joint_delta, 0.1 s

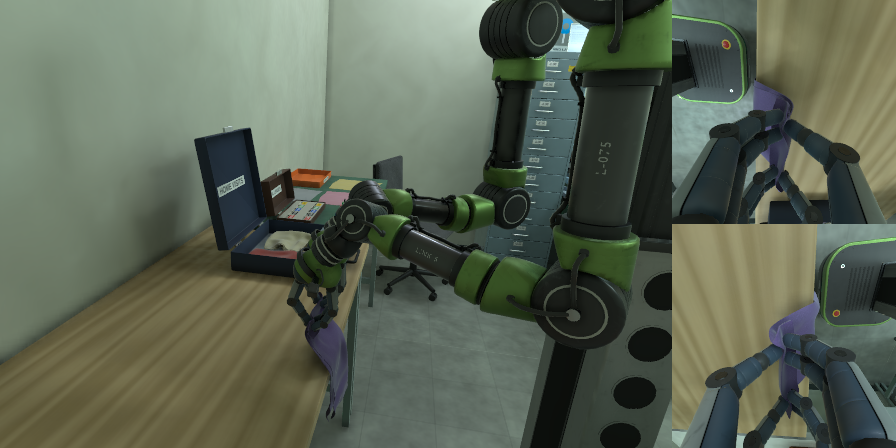R joints -32 -10 110 -22 -60 -143, 437 -36 917, 8 7 -99, -100 -1 -8, 0, tips 0 -10 144, 12 7 146, -12 6 146. L joints -29 -11 111 -20 -60 -145, 437 56 918, 8 -8 -99, 100 1 8, 0, tips 0 8 144, 12 -9 145, -12 -6 147. Torso joints 745. Base. Camera 291 768 1356, 14 -94 -31, -99 -16 5

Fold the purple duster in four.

R517521478516502482500t500528483i500479489m500477488 L514521478511503484500t500472482i500521489m500525485 B500500500
